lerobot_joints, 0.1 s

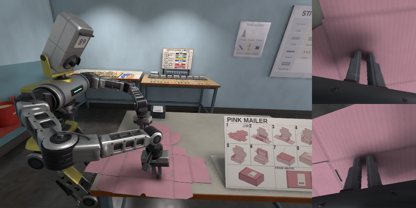R joints 80 43 -90 76 -100 76 -50, 554 -270 17, 14 0 -99, -99 10 -14, 11. L joints 77 22 -88 91 -106 83 -44, 464 47 16, 9 -4 -100, 92 -39 10, 13. Torso joints 352. Base. Camera 533 -715 541, 0 92 -39, 100 1 4
{"right_j1.pos": 79.9, "right_j2.pos": 42.8, "right_j3.pos": -89.6, "right_j4.pos": 75.9, "right_j5.pos": -100.2, "right_j6.pos": 75.6, "right_j7.pos": -49.6, "right_grip.pos": 10, "left_j1.pos": 76.5, "left_j2.pos": 22.3, "left_j3.pos": -87.7, "left_j4.pos": 91.2, "left_j5.pos": -106.2, "left_j6.pos": 83.5, "left_j7.pos": -43.7, "left_grip.pos": 12, "t1.pos": 351.7, "forward.pos": 0.0, "left.pos": 0.0, "turn_left.pos": 0.0}

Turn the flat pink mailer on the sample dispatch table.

{"right_j1.pos": 79.3, "right_j2.pos": 44.7, "right_j3.pos": -90.2, "right_j4.pos": 79.2, "right_j5.pos": -100.3, "right_j6.pos": 76.6, "right_j7.pos": -47.8, "right_grip.pos": 11, "left_j1.pos": 76.3, "left_j2.pos": 21.8, "left_j3.pos": -87.7, "left_j4.pos": 86.8, "left_j5.pos": -106.6, "left_j6.pos": 82.3, "left_j7.pos": -45.8, "left_grip.pos": 11, "t1.pos": 350.8, "forward.pos": 0.0, "left.pos": 0.1, "turn_left.pos": 0.0}
